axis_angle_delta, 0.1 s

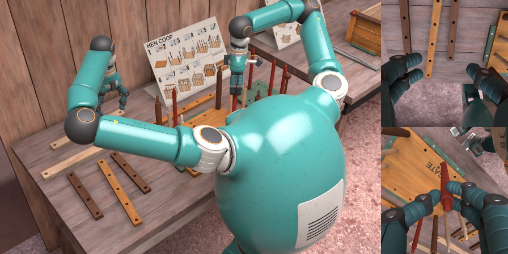R 282 -68 323, -3 2 -100, -78 62 4, 4, tips 0 -12 145, 12 10 146, -12 10 146. L 415 343 324, 0 1 -100, 9 -100 -1, 56, tips 0 37 146, 12 -36 147, -12 -36 147. Base. Camera -633 702 1179, 64 -41 -65, -54 -84 -1

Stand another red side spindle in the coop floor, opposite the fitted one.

right position: 0.4 4.8 -2.4; rotation: 0.97 0.23 -0.02 0.7; gripper: 0.0; thumb: 0.0 0.9 -0.4; index: 0.0 -0.8 -0.3; middle: 0.0 -0.8 -0.3
left position: 0.0 0.0 0.0; rotation: -0.98 -0.13 0.15 0.1; gripper: 5.5; thumb: 0.0 0.0 0.0; index: 0.0 0.0 0.0; middle: 0.0 0.0 0.0
base: 0.0 0.0 0.0
